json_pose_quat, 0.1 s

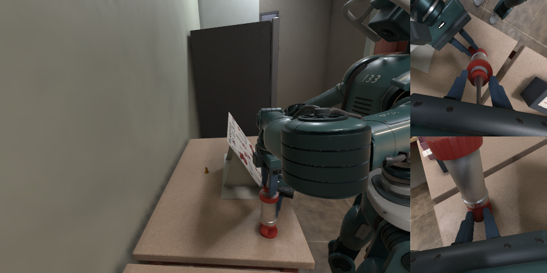R 342 142 44, 8 85 -52, 100 -10 0, 19. L 347 183 181, 1 -1 -100, -52 85 -1, 42. Base. Camera 276 705 555, 43 -83 -36, -90 -42 -10
{"right": {"position": [0.342, 0.142, 0.044], "rotation": [0.330, -0.646, -0.584, -0.364], "gripper": 0.019}, "left": {"position": [0.347, 0.183, 0.181], "rotation": [0.003, -0.271, 0.963, -0.004], "gripper": 0.042}, "base": [0.000, 0.000, 0.000]}

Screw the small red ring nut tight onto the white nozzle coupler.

{"right": {"position": [0.342, 0.142, 0.045], "rotation": [0.331, -0.646, -0.583, -0.364], "gripper": 0.000}, "left": {"position": [0.347, 0.183, 0.182], "rotation": [-0.001, -0.490, 0.872, -0.003]}}
